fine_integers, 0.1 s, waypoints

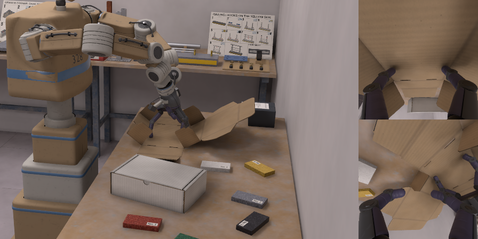R 514 -184 116, 29 35 -89, -63 77 10, 50, tips 0 -34 132, 0 33 132. L 451 -75 18, -1 -48 -88, 100 0 -1, 101, tips 0 59 146, 0 -58 146. Base. Camera 714 -2002 786, -10 94 -34, 99 12 3
51369,-18390,11578,-8881,25692,3416,4964,0,-3366,13158,0,3257,13168,45107,-7509,1781,19489,19429,-5002,10081,0,5917,14567,0,-5825,14648,0,0,0

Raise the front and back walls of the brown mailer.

50500,-19505,11078,-12444,23795,4830,5701,0,-3668,13613,0,3849,13868,44884,-7336,781,19497,19516,-4864,8578,0,5421,14716,0,-4650,14850,3,8,2
